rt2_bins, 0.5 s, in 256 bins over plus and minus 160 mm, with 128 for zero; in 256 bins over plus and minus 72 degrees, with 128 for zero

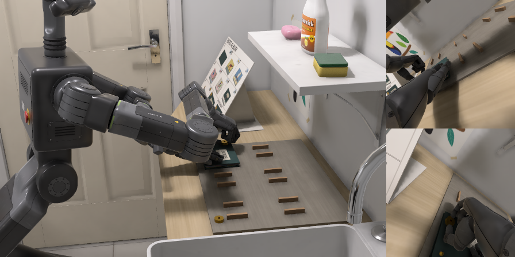R 541 -103 804, 1 1 -100, 91 -42 0, 9, tips 17 30 107, 18 63 108, 6 45 63, -10 43 56, -22 42 51. L 383 -178 769, 22 -5 -98, -95 20 -22, 30, tips 56 -104 74, 26 -144 97, 4 -154 102, -18 -145 97, -40 -123 85. Base. Camera -217 -1505 1560, 38 83 -40, 90 -43 -3

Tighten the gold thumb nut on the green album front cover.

0 131 129 129 128 129 189 217 125 112 134 125 144 135 128 128 128 128 128 128 128 128 128 128 128 128 128 128 128 216 128 128 128 128 128 128 128 129 128 128 129 129 128 128 128 128 128 128
